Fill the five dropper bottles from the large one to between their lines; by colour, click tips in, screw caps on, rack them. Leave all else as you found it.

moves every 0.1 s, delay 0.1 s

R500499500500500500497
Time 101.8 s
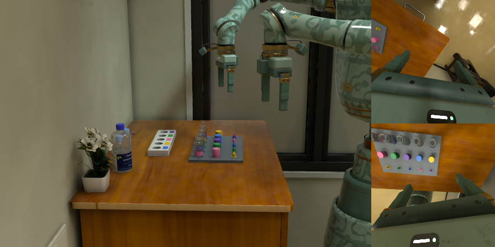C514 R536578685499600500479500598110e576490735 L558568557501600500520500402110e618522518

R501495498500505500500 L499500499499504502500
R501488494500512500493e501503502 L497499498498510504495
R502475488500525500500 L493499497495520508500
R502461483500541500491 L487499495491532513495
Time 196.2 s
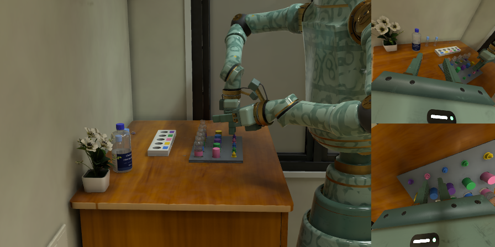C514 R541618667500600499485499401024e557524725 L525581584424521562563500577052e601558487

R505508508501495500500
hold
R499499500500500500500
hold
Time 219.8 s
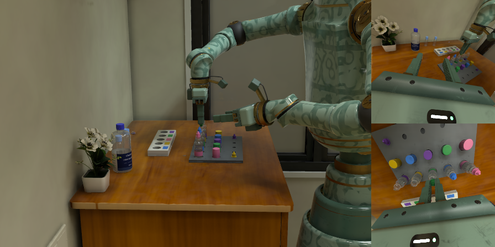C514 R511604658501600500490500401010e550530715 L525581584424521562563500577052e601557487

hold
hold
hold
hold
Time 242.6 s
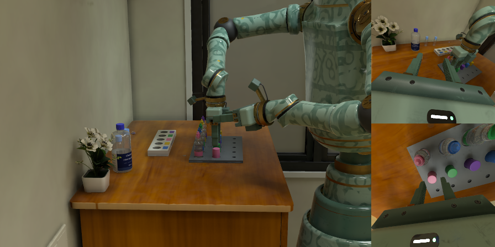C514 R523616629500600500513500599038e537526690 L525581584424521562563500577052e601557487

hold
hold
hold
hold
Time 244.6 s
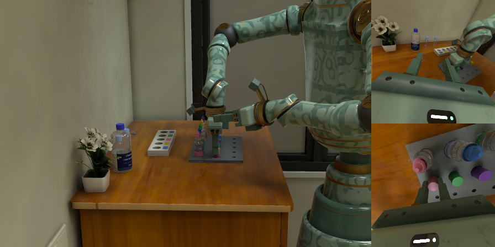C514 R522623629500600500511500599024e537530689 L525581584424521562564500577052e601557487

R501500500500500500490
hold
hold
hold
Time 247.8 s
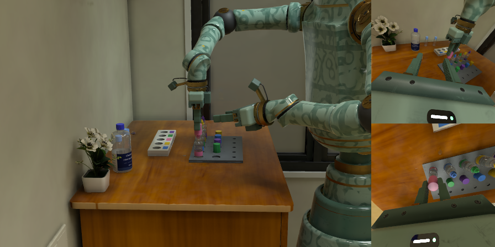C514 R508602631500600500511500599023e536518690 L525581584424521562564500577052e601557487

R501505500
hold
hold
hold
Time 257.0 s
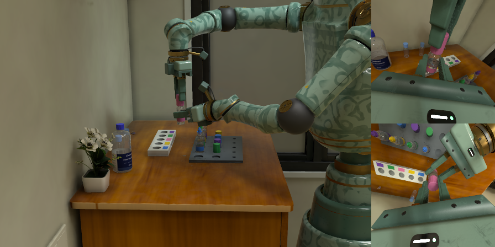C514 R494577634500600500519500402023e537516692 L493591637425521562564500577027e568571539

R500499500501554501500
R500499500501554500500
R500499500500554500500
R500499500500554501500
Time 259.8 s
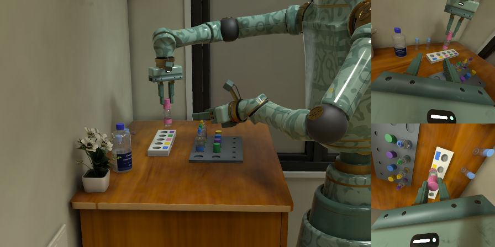C514 R480587662501600500413501450023e540525701 L512586610425521562564500577052e580569512

R485532532500464501500 L526493454
R490522520500476501500 L525493454500500501500
R495512510500487501500 L522494461
L516496472
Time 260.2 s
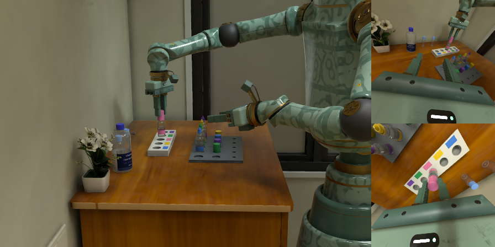C514 R474600675500600500445500416023e541530699 L523583589425521562564500577052e597561491

R501500501500499500500 L509498484
L504499493
hold
hold
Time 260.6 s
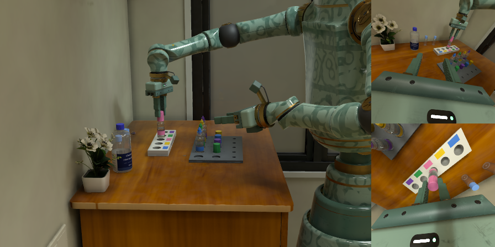C514 R474600675500600500446500416023e541530700 L526583584425521562564500577052e601559487

hold
hold
R499501500
R498502499
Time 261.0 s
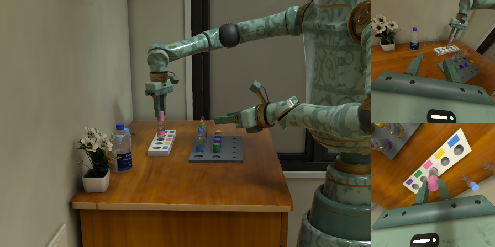C514 R474600675500600500446500416023e541530700 L526583584425521562564500577052e601559488

R498504499
R499505499
R500505500
R500504501
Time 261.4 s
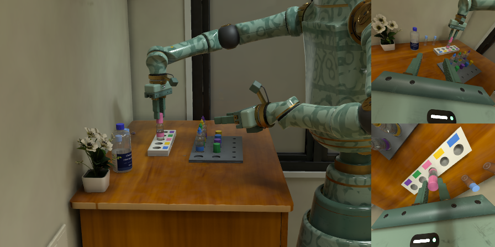C514 R473602675500600500446500416023e540532698 L526583584425521562564500577052e601559488

hold
hold
hold
R501499500
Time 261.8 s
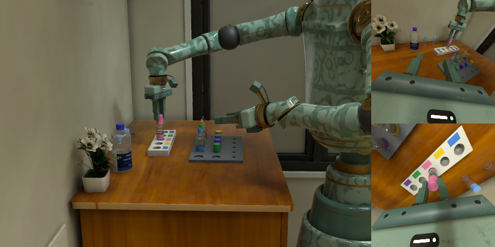C514 R473603675500600500446500416023e540532697 L526583584425521562564500577052e601559488

hold
R500501500
R500503500
R501506500
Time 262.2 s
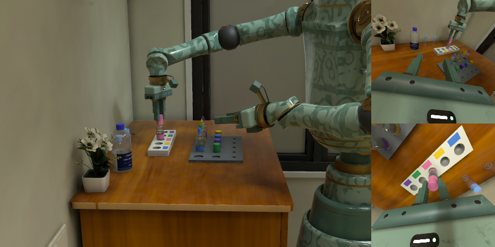C514 R473603675500600500446500416023e540532697 L526583585425521562564500577052e601559488

R501507500
R501506500
R500504500
hold
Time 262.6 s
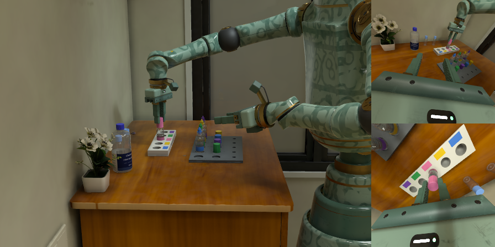C514 R473607675500600500446500416023e540534696 L526583585425521562564500577052e601559488

R500500499500499500514
hold
R501500500500500500500
hold
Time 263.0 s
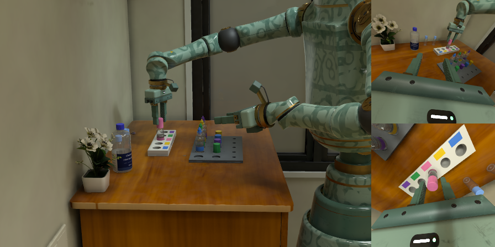C514 R473607674500600500447500415037e540534696 L525583584425521562564500577052e601559488

hold
hold
R500493500
R500486500500499500500
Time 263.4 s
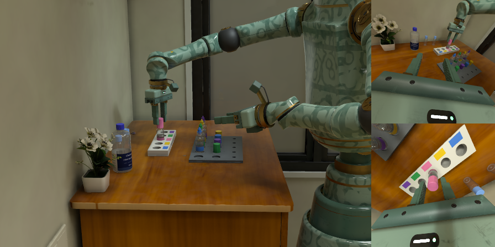C514 R473606675500600500447500415037e540534696 L525583584425521562564500577052e601559488

R500482500500494500500
R500483500500487500500
R501489500500472500500
R503496500500459500500
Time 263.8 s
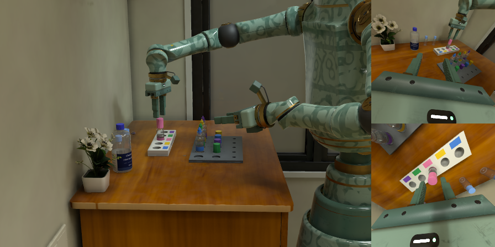C514 R473599675500600500467500406037e540530699 L526583584425521562564500577052e601559488

R510499499500450500500
R521500499500445500500
R534500498500443499500
R543499497499444499500
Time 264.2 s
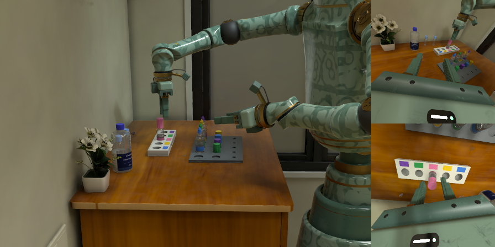C514 R480599674499600501535501406037e542528704 L525583584425521562564500577052e601559488

R548499497499444499500
R550499497499443499500
R551499496499443499500
R550499496499444499500
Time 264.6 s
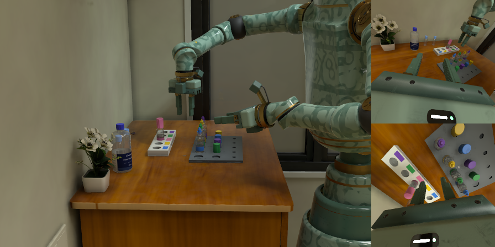C514 R503599672499600500597501474037e553523720 L526583585425520562564500577052e601559488

R550499496500443499500
R548501496500443499500
R540508497499443499500
R530518498499444499500
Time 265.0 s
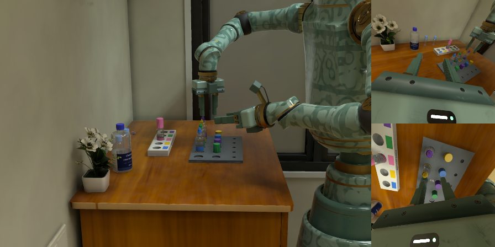C514 R522601670499600500583501556037e559520727 L526583584425520562564500577052e601559488

R517530499500447499500
R507536500500451499500
R502531500500463500500
R501520500500477500500
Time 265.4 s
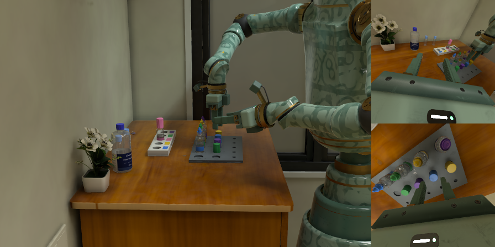C514 R527614670500600500527500596037e557524725 L525583584425521562564500577052e601559488

R501509500500489500500
hold
hold
hold
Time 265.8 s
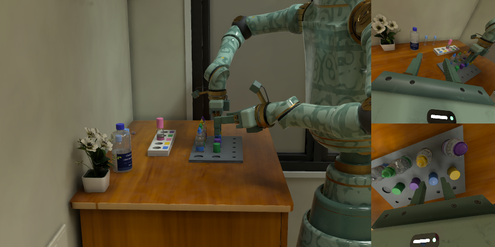C514 R527617670500600500517500598037e557525724 L526583585425521562564500577052e601559488

hold
hold
hold
R500503500
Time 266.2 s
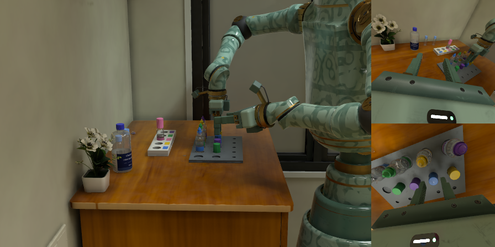C514 R527617670500600500518500598037e557525724 L526583584425521562564500577052e601559488

R500506500
R501509500
R501511501
R501510501
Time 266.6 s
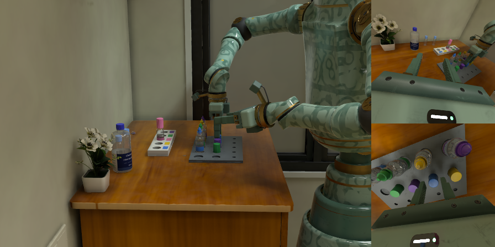C514 R527621670500600500518500598037e556527723 L526583584425521562564500577052e601559488

R501507500
R500504500
R500501500
hold
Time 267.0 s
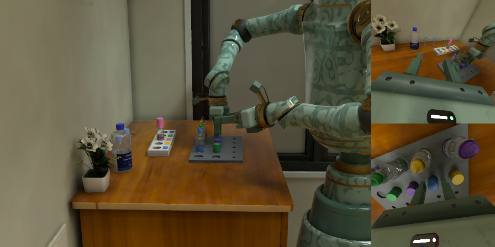C514 R527623670500600500518500598037e556528723 L526583584425521562564500577052e601559488

R500499500500500500480
hold
hold
hold
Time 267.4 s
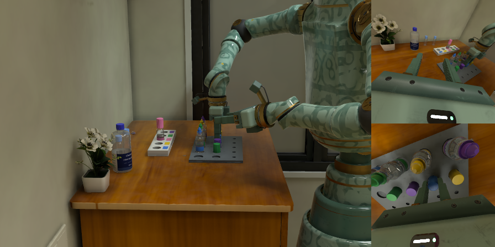C514 R527623670500600500518500598024e556528723 L526583584425521562564500577052e601559488

hold
hold
R501498500500500500490
R501497500
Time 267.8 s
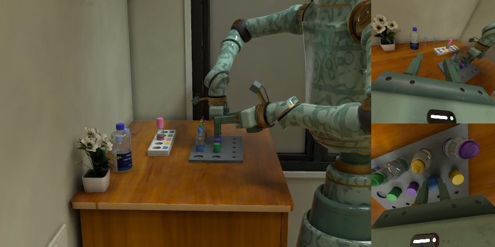C514 R527623670500600500518500598024e556528723 L526583584425521562564500577052e601559488

R500496500
R500495500
R499491499
R498484496
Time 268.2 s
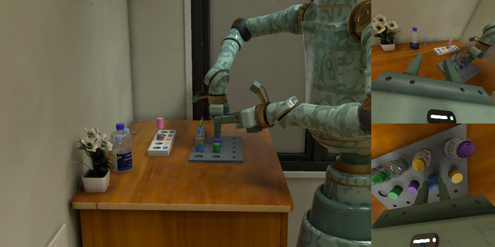C514 R527620670500600500518500598023e556527723 L526583585425521562564500577052e601559488

R492471488
R485460478
R478456468
R474458462
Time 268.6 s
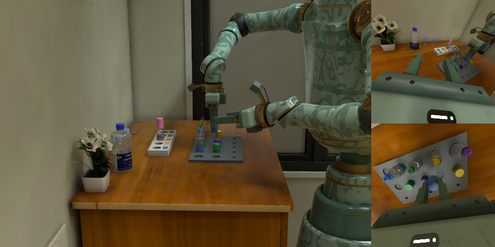C514 R521605661500600500518500598023e551520719 L526583585425520562564500577052e601559488

R473469460
R475482463
R482495473
R489504483
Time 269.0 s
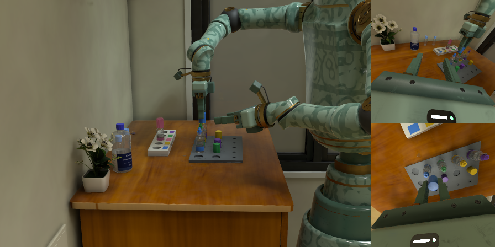C514 R510596646501600500518499598023e542517706 L525583584425521562564500577052e601559488

R495505492
hold
hold
hold
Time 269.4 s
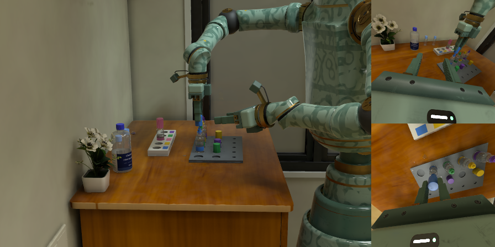C514 R509597644500600500518500598023e541518704 L526583585425521562564500577052e601559488

hold
hold
hold
R501502501
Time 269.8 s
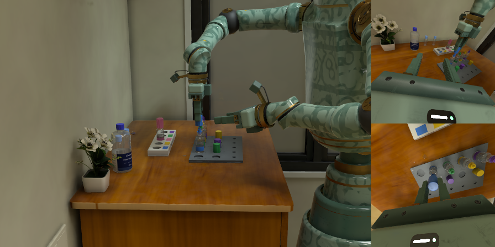C514 R509597644500600500518500598023e541518704 L526583584425521562564500577052e601559488

R501505501
R501507501
R501509500
R501510500
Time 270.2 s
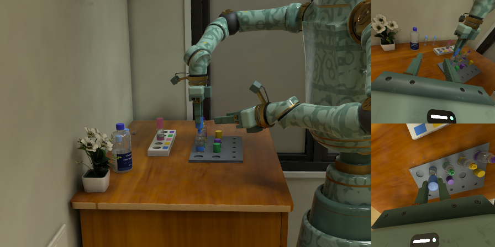C514 R509600645500600500518500598023e541519704 L526583584425521562564500577052e601559488

R501509500
R501507500
R500505500
hold
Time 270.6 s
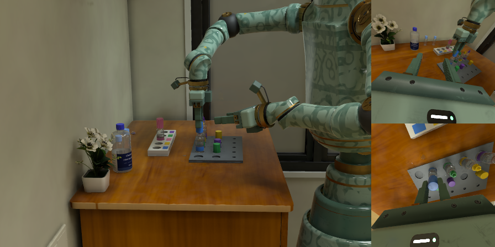C514 R509604645500600500518500598023e541521703 L526583584425521562564500577052e601559488

R500500500
hold
hold
hold
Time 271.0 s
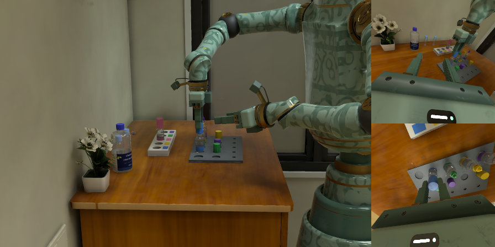C514 R509604645500600500518500598023e541521703 L526583584425521562564500577052e601559488

hold
R500501500
R500504500
R501507500
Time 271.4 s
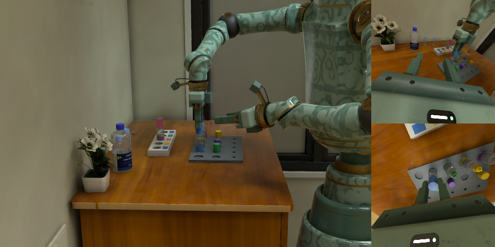C514 R509605645500600500518500598023e541522703 L526583584425521562564500577052e601559488

R501508500
R501507500
R501509501
hold
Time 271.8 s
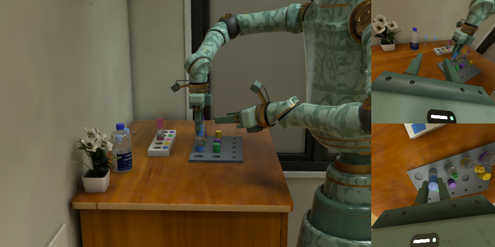C514 R509606644500600500518500598023e541523702 L526583584425520562564500577052e601559488

R501509501499504500500
R501509501500523500500
R501509501500544500500
R501509501500554500500
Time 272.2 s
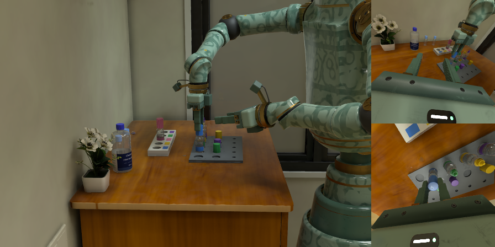C514 R509606644500600500540500592023e541523703 L526583584425520562564500577052e601559488

R501509501500556500500
R501509501500556500500
R501509501500557500500
R501509501501557500500
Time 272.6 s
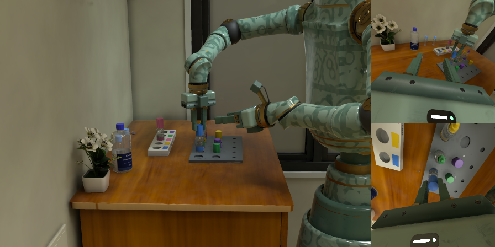C514 R509606644500600500598500522023e543529704 L526583584425520562564500577052e601559488

R501509501501557500500
R501509501500557500500
R501509501500556500500
R501509501501556500500
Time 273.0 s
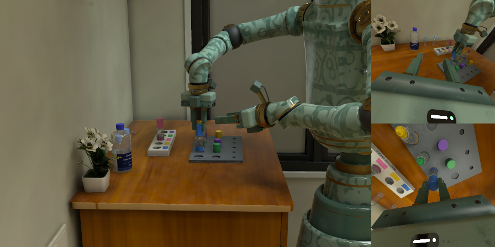C514 R509606644500600500582500442023e544533705 L526583584425520562564500577052e601559488

R501508501501556499500
R501508501500557499500
R501508501500557500500
R502508501501557500500
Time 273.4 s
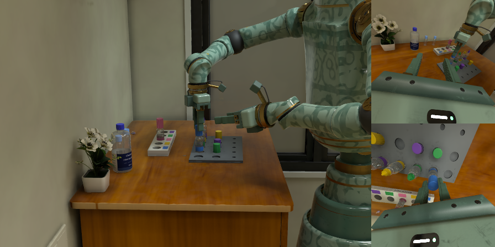C514 R509606645500600500512500401023e546539705 L526583584425520562564500577052e601559488

R502508501501557499500
R502508501500557499500
R502508501500556499500
R502508500500556499500
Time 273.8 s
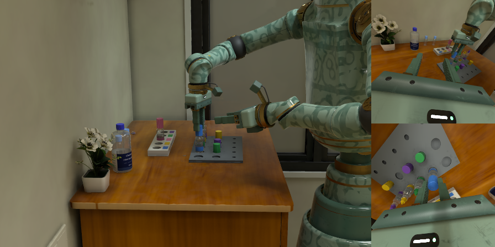C514 R509606645499600500442499418023e548543705 L526583584425520562564500577052e601559488

R501508500501557499500
R501508500500557499500e503508498
R502508501500557499500e502503500
R502507501500556499500e502503500
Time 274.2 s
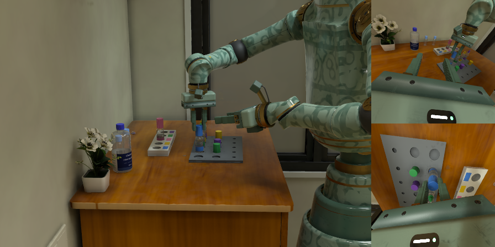C514 R509606645500600500401500488023e549547704 L526583584425520562564500577052e601559488

R502507500500552499500e504508499
R502507500500534499500
hold
hold
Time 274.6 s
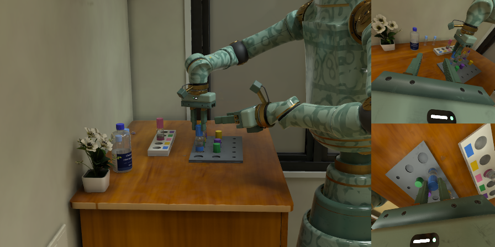C514 R509606645500600500412500547023e550548704 L526583584425520562564500577052e601559488

hold
R501505500
R501503500
R502501500
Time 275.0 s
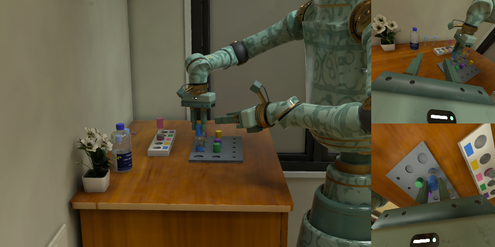C514 R509606645500600500412500547023e550548704 L526583584425520562564500577052e601559488

R502498500499499500500
R501492500499493500500
R499483500500484500500
R497470498500469500500
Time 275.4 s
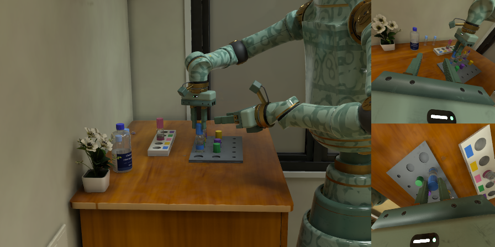C514 R509603645500600500407500536023e549546705 L526583585425521562564500577052e601558488

R495458496500456499500
R493452495500448499500
R490452494500444500500 L499500501
R490462493499443500500 L495501509
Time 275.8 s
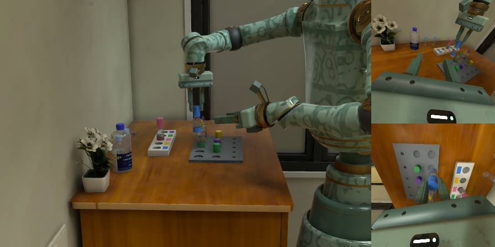C514 R506583643500600500407500464023e543530704 L525583585425520562564500577052e601559488

R490475493499443500500 L490502518
R489488494499442500500 L484504530
R489495494500442500500 L479505538
R490499494500443500500 L478506541
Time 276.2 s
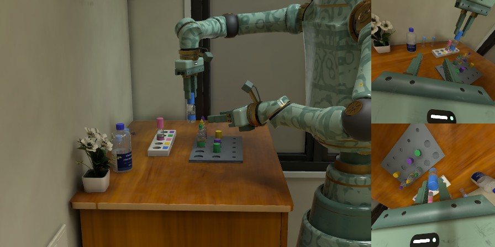C514 R501577640501600500466501406023e540520700 L519584597425520562564500577052e591564497

R491500493499443500500 L478505542
R491500493499443500500 L478505542
R490500493499443501500 L477505542
R490499494499446501500 L478506541
